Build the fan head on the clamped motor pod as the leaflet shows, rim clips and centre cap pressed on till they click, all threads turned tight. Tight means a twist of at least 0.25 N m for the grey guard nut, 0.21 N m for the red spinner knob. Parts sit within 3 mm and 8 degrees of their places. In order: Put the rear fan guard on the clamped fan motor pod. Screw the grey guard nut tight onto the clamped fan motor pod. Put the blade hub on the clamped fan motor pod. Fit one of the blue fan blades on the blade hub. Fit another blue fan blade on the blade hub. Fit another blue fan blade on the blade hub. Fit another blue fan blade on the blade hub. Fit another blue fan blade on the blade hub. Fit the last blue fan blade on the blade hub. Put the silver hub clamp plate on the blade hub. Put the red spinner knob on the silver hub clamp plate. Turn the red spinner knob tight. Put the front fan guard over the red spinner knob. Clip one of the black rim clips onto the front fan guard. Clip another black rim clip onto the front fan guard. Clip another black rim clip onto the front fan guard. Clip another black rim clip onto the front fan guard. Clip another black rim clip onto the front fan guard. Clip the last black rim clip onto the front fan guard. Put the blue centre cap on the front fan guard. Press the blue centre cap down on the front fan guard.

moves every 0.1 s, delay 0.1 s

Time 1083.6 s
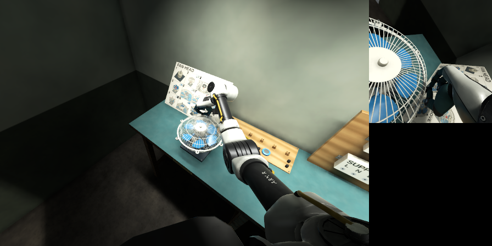C546 R521647409506598519410497542002t518534606i522557608m507545563r490543556l478542551e538603313 E485546

R501506498t502516492i500484489
R501508499499499499500t502517491i502482488m500500499r500500499
R502510500
R502511500
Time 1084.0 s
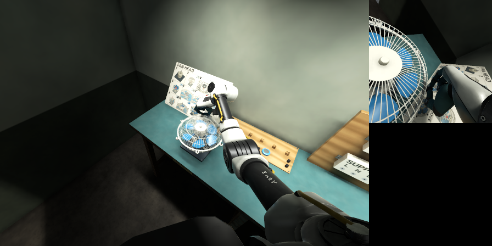C546 R521647410506598518409498542002t518534606i519557607m507545563r490543556l478542551e538602315 E485546

R503513499
R499500500500500500500t502518491i503483490
R499499499
hold
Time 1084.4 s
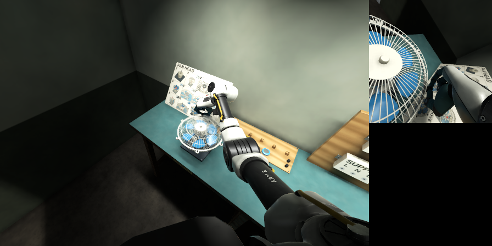C546 R522647409506598518409497541002t517534606i519557608m507545563r490543556l478542551e539602314 E485546

R500500500
hold
hold
R500500499t501512494i502488493
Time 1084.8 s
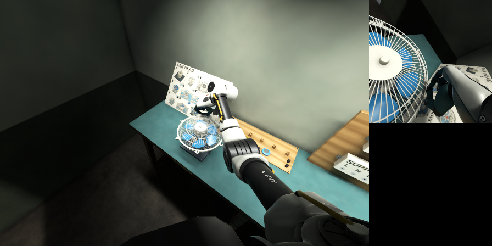C546 R521647409506598518409497541002t517534606i518557608m507545563r490543556l478542551e538603314 E485546

R500499499t500503499i500497499
R500499499499501500500t500498500i500501500
R500498499t500496500i500504500
Rt500494501i500505500
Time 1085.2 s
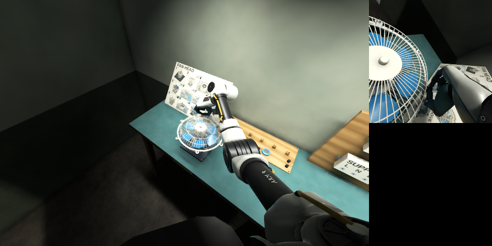C546 R521647409506598518409498542004t518532606i518559608m507545563r490543556l478542551e538603314 E485546

R500495498t500496500
R501487498501502500500t500499500i499503500m500499504r500499502l500499501
R505478497501506500500t500501500i499502500m500498507r500498506l500498505
R521475491500516500500m500499509r500499504l500499504
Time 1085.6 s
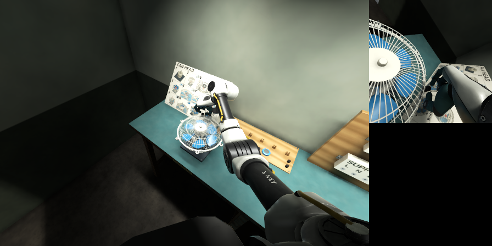C546 R522643408506598518411497545009t517529606i518563608m507543566r490542558l478541553e539604312 E485546

R539477483499526499500r500497504l500499503
R552485475498531499500m499501504r500498504l501498503
R556493471498530499500m499500502l501499503
R556503470498527499500m500500502
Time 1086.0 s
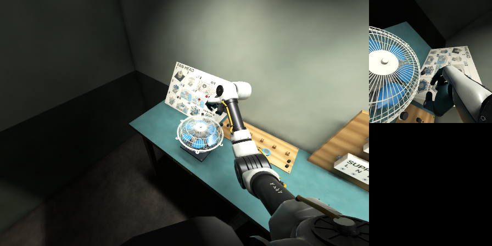C546 R541637400513598512435499576009t517530606i518564608m506543573r490539564l479538557e552614302 E485546

R556511469498525498500r500501502l500500502
R554518469499523498500
R553522469499522497500l500500501
R551525470499521497500
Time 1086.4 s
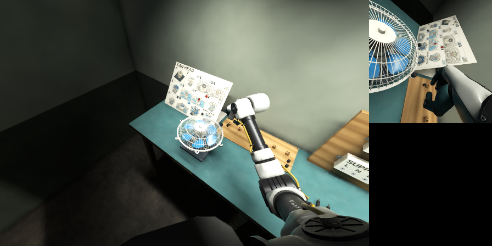C546 R564644387518598505463502593009t517530606i518564608m507543574r490540566l478539559e569618287 E485546

R551527471499521498500
R551529472500521498500
R550531474501521498500
R548533475501522499500
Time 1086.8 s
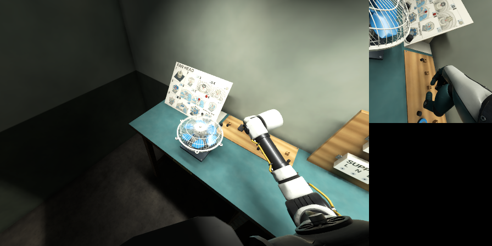C546 R585657376521598499492503600009t517530606i518564608m507543574r490540566l479539559e583617273 E485546

R543533478502521499500
R529528486502516500500
R515522492501510500500
R504512497501505500500
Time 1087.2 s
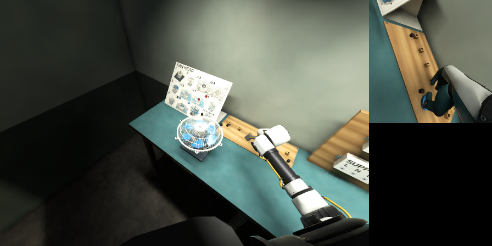C546 R598669370520598496516501599009t517530606i518564608m507543574r490540566l479539559e585617267 E485546

R501506498501503499500
hold
hold
hold
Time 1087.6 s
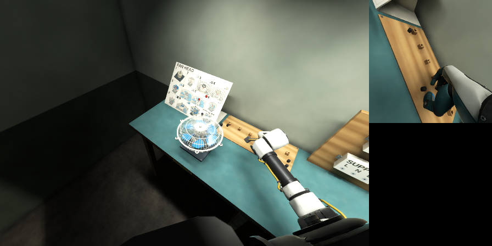C546 R599671369521598496518500598009t517530606i518564608m507543574r490540566l479539559e585618266 E485546

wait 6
R499498501
hold
hold
hold
R499504501
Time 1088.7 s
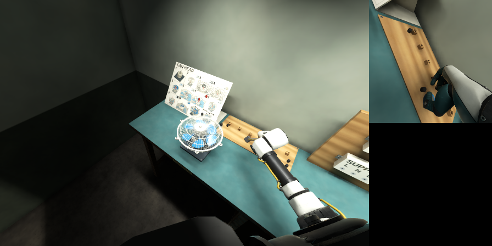C546 R599671369521598496518500598009t517530606i518564608m507543574r490540566l479539559e584618267 E485546

R498509502499499500500
R498511501
R498510500
R499507500
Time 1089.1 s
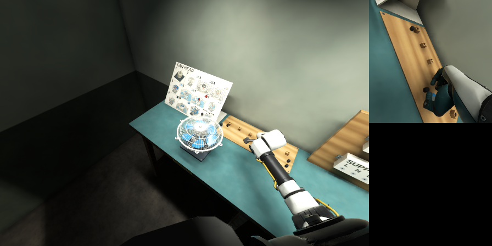C546 R598675370521598495517501598009t517530606i518564608m507543574r490540566l479539559e581620268 E485546

R500505499
hold
R499500499
hold
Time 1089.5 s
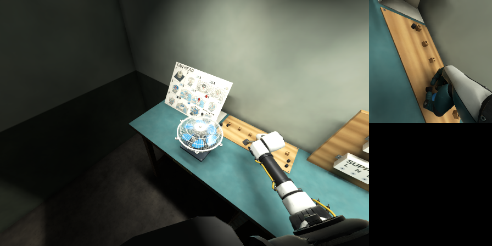C546 R598677370521598496517501598009t517530606i518564608m507543574r490540566l479539559e581620268 E485546

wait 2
Rt500505500i501495500
hold
Ri501495500
Rt500502500i500495500
Rt500497499i500499499
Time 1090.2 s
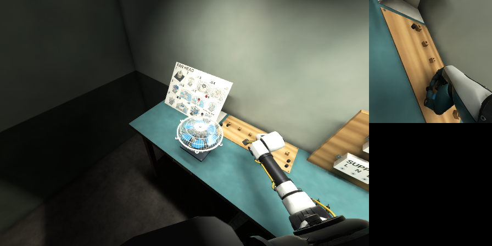C546 R598677370521598496517501598002t517534607i518559608m507543574r490540566l479539559e581620268 E485546

Rt500500498i500498498m500500499r500500499
Rt501503497i501496497m500500497r500500497l501501498
Rt501505498i501495497
Rm500500497r500500497l501501497
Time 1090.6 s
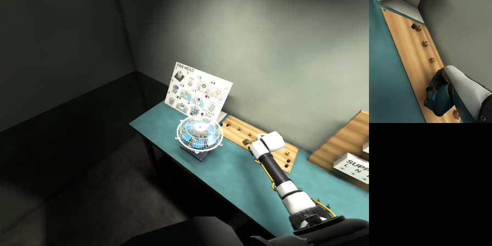C546 R598677370521598496517501598002t518534605i519558607m507543572r490540564l479539558e581620268 E485546

Ri501495498m500500497r500500497
Rt500502500i501497500m500500497l500500498
Rt499501500m500500497r500500497l500500498
Ri500497499m500500497r500501498l500500498
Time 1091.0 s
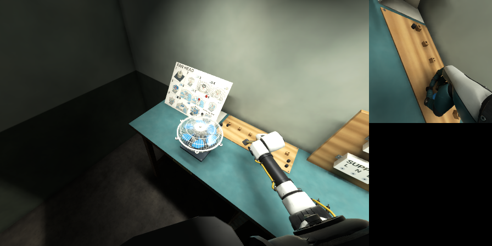C546 R598677370521598496517501598001t518534606i519558608m507543569r490540561l479540555e581620268 E485546

R499496500t500501499m500501498l500501498
R498486499500498500500l500501499
R494474498500495500500
R481465494498487498500
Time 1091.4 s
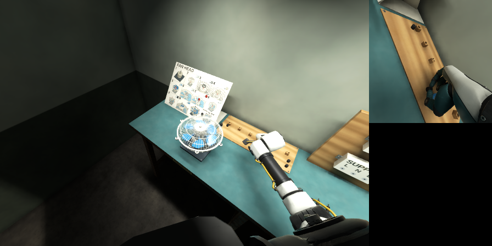C546 R598674370521598496516501599002t518534606i518558608m507544566r491541559l479541553e584619267 E485546

R467461488496478497500
R456461484496474497500m500500501
R450464481496474498500t500502499i501496498m499500500r499501500
R447467480496476499500t500503499m500500499r499501499l500500499
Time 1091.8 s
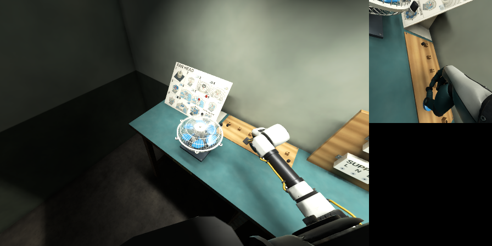C546 R585659365526597499487504599002t518534606i518558608m507544566r490541559l479541553e590614263 E485546

R446468479497477499500t500503498i501495497m500500498r499501498
R447469479497477500500t500504498i501494497m500500497r500501498l500501498
R446471478498477500500t500505498r500501498
R445472478498477501500
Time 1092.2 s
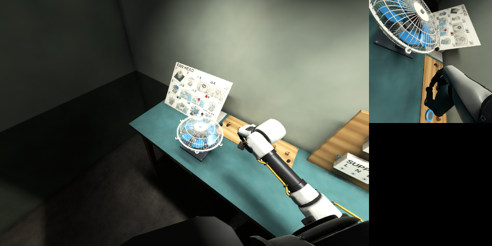C546 R564646357527596504456508589002t518534606i519557608m506544564r490542557l478542552e589616262 E485546

R444474479499476502500m500501499
R442477481499474503500
R440482484500473504500
R438488489501472505500
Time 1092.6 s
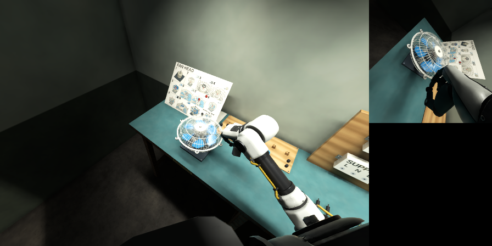C546 R541637349522597512428508569002t517534606i519557608m506545563r490543556l478542551e574625264 E485546

R437495493501471506500
R441505498501471505500
R447512501501472504500t501503498i501496497
R463515501501479502500t501502499i501496498m500499501
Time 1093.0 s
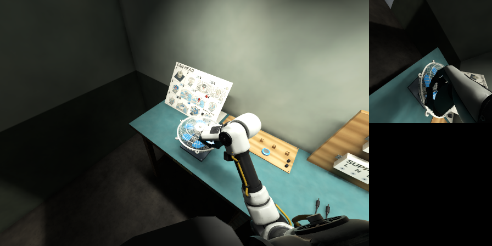C546 R515638348507598521405500530002t517534606i519557608m506545563r490543556l478542551e547633268 E485546

R481514501501487501500t501503498
R494510500501494500500i501495497
R498505500500497500500t500501499i500497498
Rm500500502r500500501l501499501
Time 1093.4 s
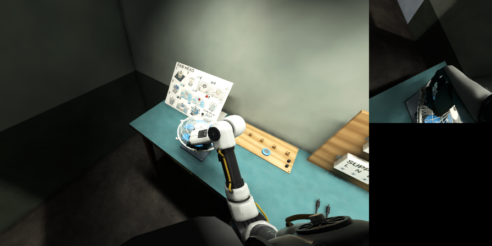C546 R510642348504597522402500518002t518534606i519557608m506544563r490543556l478542551e542634268 E485546

Rr500499502l501499502
Rm500500502
Rm500500502r500499502
hold
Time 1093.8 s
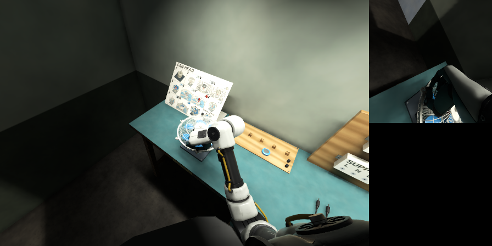C546 R510643348504597522402500518002t518534606i518558608m506544566r490541559l479541553e542633269 E485546

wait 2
R499500499
R499502499501500499500
R499504499
R498504500
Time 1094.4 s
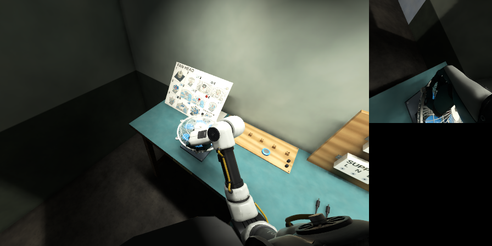C546 R510643348504597523402500518002t518534606i518558608m506544567r490541559l479541553e542634268 E485546

R499504500
R499504500
R499504499
R499504499
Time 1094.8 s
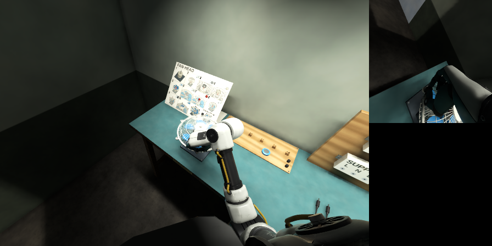C546 R510646348504597523402500518002t518534606i518558608m506544567r490541559l479541553e541634267 E485546

R499503499
hold
hold
hold
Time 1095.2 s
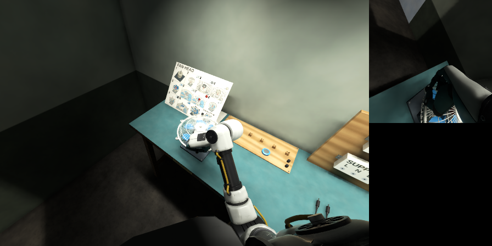C546 R510647348504597523402500518002t518534606i518558607m506544567r490541559l479541553e541634266 E485546

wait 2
R499500499
hold
Rt499501499l500500501
Rt499502499
Ri501495498m500500499r500501499l500500499
Rt500504498i501494497m500500498r500501498
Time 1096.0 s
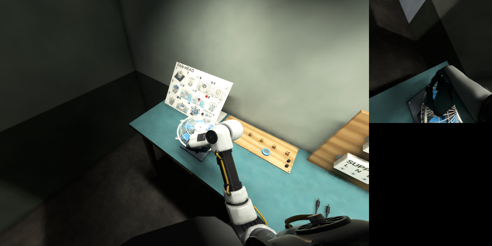C546 R510647348504597523402500518002t517534606i518558607m506544566r490542559l478541554e541634266 E485546

R500501500t501509496i502490495m500500499
R500503500t501515492i503484491m500500499
R501505500t502517490i504483489m500500499l500501499
R502507500500499499500t502518490i503482489m500501498r500501499
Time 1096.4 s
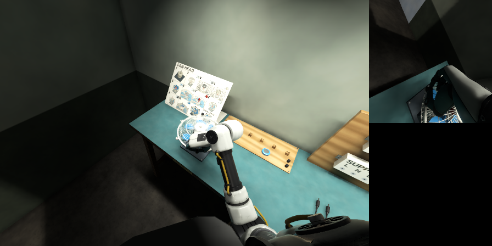C546 R510647348504597523402500518001t517534606i519558607m506544565r490542558l478541552e542634266 E485546

R502509501r500501498
R502511501l500500499
R503513501
R499499500
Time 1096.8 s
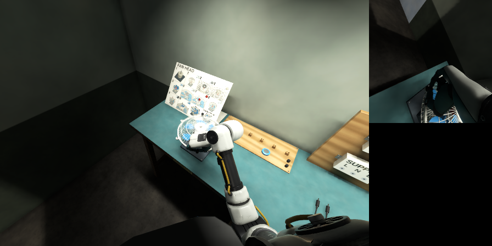C546 R510648349504597524401500517002t517534605i519558607m506545563r490543556l478542551e543634267 E485546

hold
R499500500
hold
hold
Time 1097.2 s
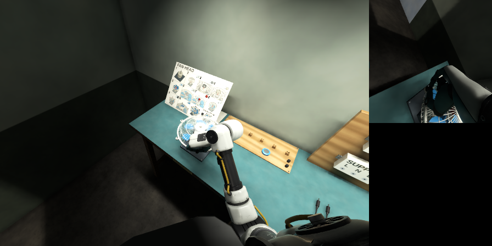C546 R510647348504597523401500517002t517534606i519557608m506545563r490543556l478542551e542634266 E485546

R500500500500500500500
R500500499t501510495i501490495
Rt500500499i500499500
R500499499t500498500i500502500
Rt500495500i500504500
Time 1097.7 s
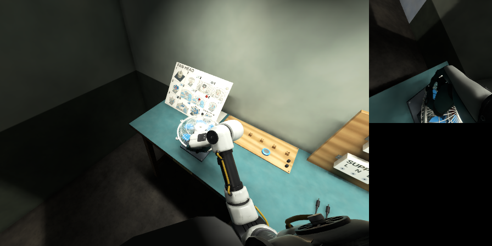C546 R510647348504597523401500517002t517534606i519558608m506545563r490543556l478542551e542634266 E485546

R499498500t500494502i500505500
Rt500497500
R499491500500501500500i499503500m500499502r500499502l500500501
R501482499499504500500m500499505r500498504l501498503
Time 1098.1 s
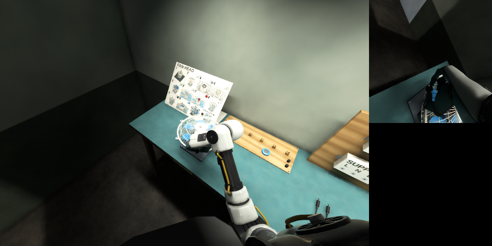C546 R510647348504597523401500517010t517529607i519563608m506545563r490543556l478542551e542634267 E485546

R510473500498513500500t500501500m500500506r500499503l500499504
R524470501497526500500m500500506r500499506l500499504
R540474502496536500500m500500505
R552484503495541499500i499500500m500499504r500500504
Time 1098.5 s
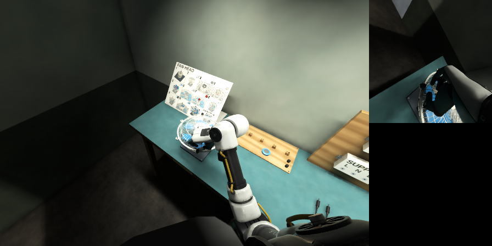C546 R517637348509598518409501541009t517530606i518564608m506544570r490541562l478540555e550633268 E485546

R559494506494541497500m500499503r500500502l501500502
R561502508494540496500r500500502
R561508509495538496500m500500501
R561512509496535495500r500499501l500500501
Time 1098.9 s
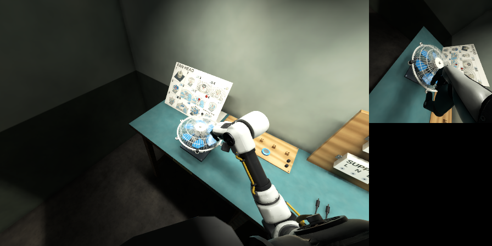C546 R542636350519598502446509584009t517530606i518564608m506543574r490541565l478540558e572626267 E485546

R561515508497534494500r500499501
R561517507497534494500
R560518505498533494500l500499501
R561519503499533494500l501499501
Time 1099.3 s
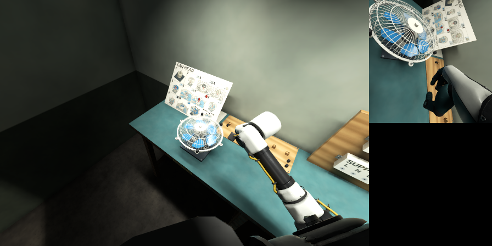C546 R567642353522597486492516598009t517530606i517564608m506543574r490540566l478540558e587617265 E485546

R560519501500532495500
R561519499501533495500
R561519498502533495500
R561521497504534495500
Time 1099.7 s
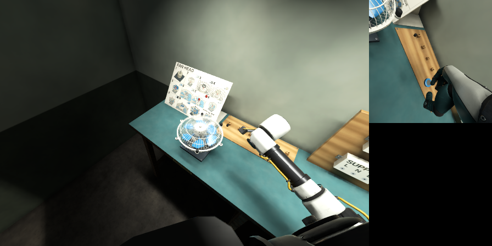C546 R592650353520595476538515591009t517530606i517564608m506543574r490540566l479539559e595610264 E485546

R560522496505535496500
R560523494506536496500
R556524494507537496500
R550526493508538497500
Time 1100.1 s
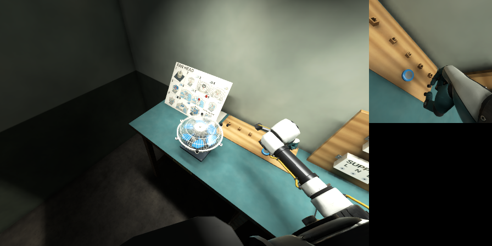C546 R617660351512596475578506563009t517530606i517564608m506543574r490540566l479539559e594609267 E485546

R536525494507532498500
R519520496504522498500
R505514498502511498500
R500508499501505499500
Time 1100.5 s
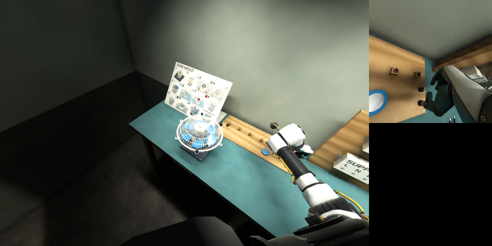C546 R630669349506598479596501528009t517530606i517564608m506543574r490540566l479539559e588613272 E485546

hold
hold
hold
hold
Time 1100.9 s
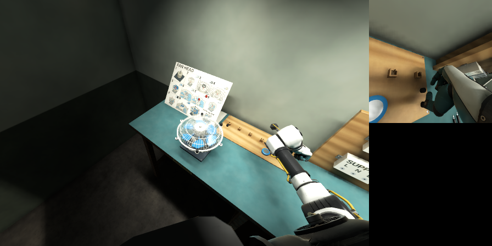C546 R631671349506598479597500526009t517530606i517564608m506543574r490540566l479539559e588613273 E485546

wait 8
R498502500
R497507500500501500500
R497510500
R499509500
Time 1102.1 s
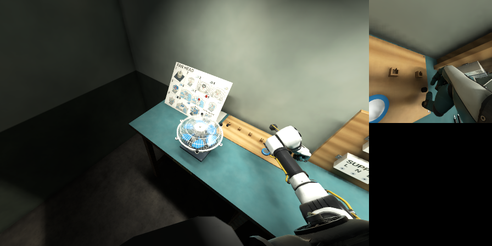C546 R630673349505598479597500525009t517530606i517564608m506543574r490540566l479539559e586614274 E485546

R499507499
R499505499
R499502500
hold
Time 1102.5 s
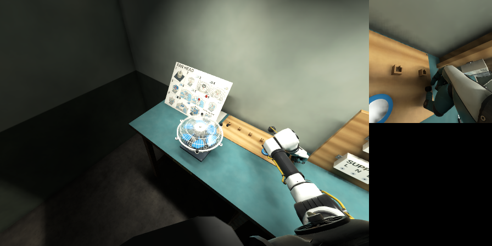C546 R630677349505598479597500525009t517530606i517564608m506543574r490540566l479539559e584615274 E485546

hold
R499498499
hold
Rt501505500i501494500
hold
Rt500504500i501494500
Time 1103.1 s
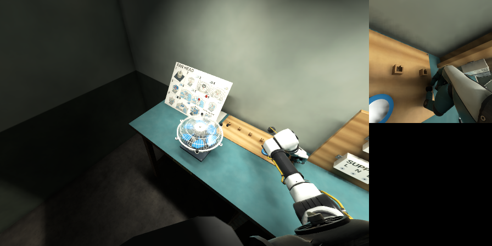C546 R630677349505598479597500525003t518533606i518560608m506543574r490540566l479539559e584615274 E485546

Ri501494500
Rt500498499i500498498
Rt500501498i500497497m500500498r500501498l500500499
Rt501505497i501496496m500500497r500500497l500500497
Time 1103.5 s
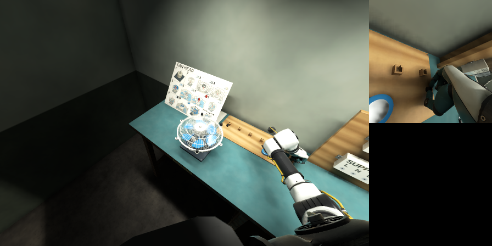C546 R630677349505598479597500525003t518532606i518557607m506543574r490540566l479539559e584615274 E485546

Ri501496498m500500497
Rt500505498i501494498m500500497r500500497l501500497
Rt500505498m500500497r500500497
Ri501493497m500500497r500500497l501501498
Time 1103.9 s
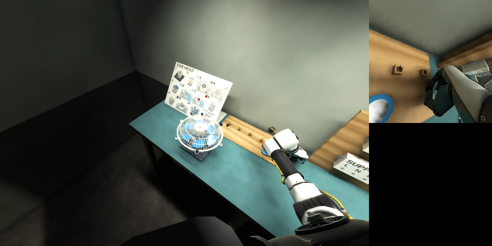C546 R630677349505598479597500525001t518534606i518557608m506544570r490540562l479539555e584615274 E485546

Rm500500497r500500497l500500498
hold
R499496499m500500497r500501497l500500498
R497486500500499500500
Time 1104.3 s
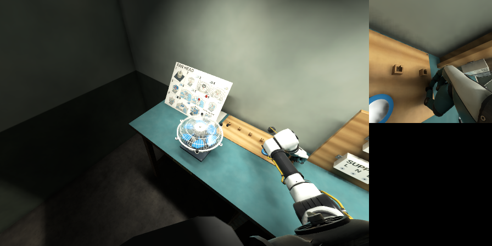C546 R630676349505598479597500525001t518534606i518557608m507544566r491540559l479539553e584615274 E485546

R492474501500497499500m500500497
R475468504499493497500m500501498r499501499l500501499
R455468505498490496500
R442471506498489496500
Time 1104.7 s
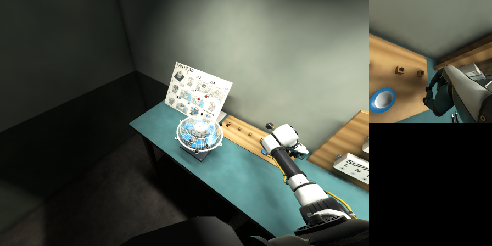C546 R621666351511597479594497533002t518534606i518557608m507544563r490541557l479541552e585616271 E485546

R438474507499489497500m500501499r500501499l500501499
R436476507500490498500
R437476506500490499500
R437476505500490499500
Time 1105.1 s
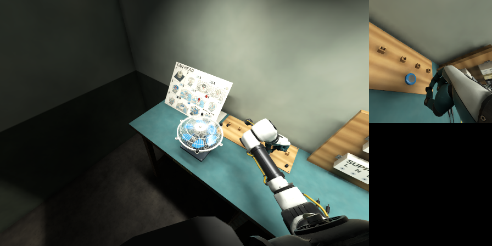C546 R596656354517597481588494547002t518534606i518557608m506545562r490542556l478542551e572624271 E485546

R437477504500490500500
R436477503501490500500
R437477502501490500500
R437478501501490501500
